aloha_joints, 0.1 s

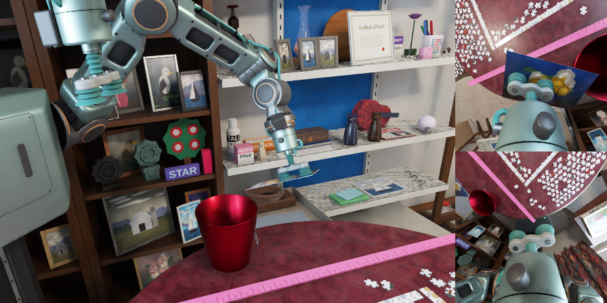R joints 153 -3 62 77 75 -67 147, 455 7 445, 3 5 -100, 29 -96 -4, 40. L joints 135 -3 -45 101 -57 -16 96, 577 375 204, 36 -22 -91, -93 -12 -34, 0. Torso joints 546. Camera 761 -249 504, -46 82 -34, 88 47 -6
[2.351, -0.055, -0.787, 1.763, -0.991, -0.279, 1.670, 0.00, 2.674, -0.045, 1.083, 1.347, 1.314, -1.170, 2.573, 1.00, 0.546]

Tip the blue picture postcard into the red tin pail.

[2.411, -0.080, -0.800, 1.877, -1.045, -0.202, 1.479, 0.00, 2.673, -0.044, 1.085, 1.348, 1.314, -1.168, 2.574, 1.00, 0.546]
